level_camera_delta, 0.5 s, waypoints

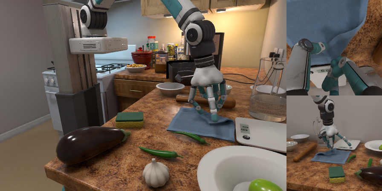R 229 231 543, 21 98 -6, 98 -21 6, 26, tips 0 -37 147, -20 7 93, 8 11 147, -8 11 147, -111 -36 130. Camera 285, -1 31 95, 100 3 0

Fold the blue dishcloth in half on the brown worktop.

R504526500498500500499t500500500i500500500m500500500r500500500l499500499
